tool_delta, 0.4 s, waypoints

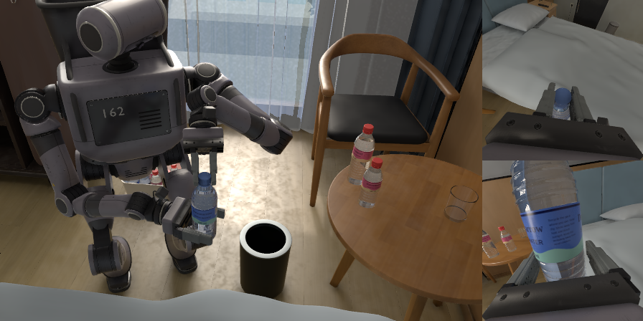R -54 775 751, 96 4 -29, -29 0 -96, 86. L -72 622 751, 7 55 -83, -100 0 -8, 30. Camera 1533, 1 60 80, 100 -2 0

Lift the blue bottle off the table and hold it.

R501500499500500500490 L501500499500500500492
